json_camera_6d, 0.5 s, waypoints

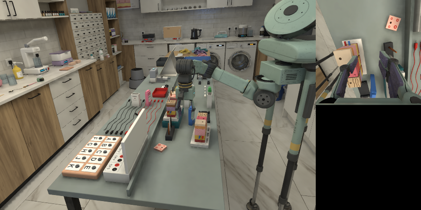R 140 50 1074, 7 92 39, -92 -10 39, 56. Base. Camera 631, -6 -92 -39
{"arm": {"position": [0.140, 0.050, 1.074], "rotation": [-0.393, 0.387, -0.834, -0.917, -0.096, 0.387], "gripper": 0.056}, "base": [0.000, 0.000, 0.000]}

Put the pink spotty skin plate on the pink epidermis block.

{"arm": {"position": [0.014, 0.174, 1.072], "rotation": [-0.592, 0.350, -0.726, -0.803, -0.187, 0.565], "gripper": 0.056}, "base": [0.000, 0.000, 0.000]}
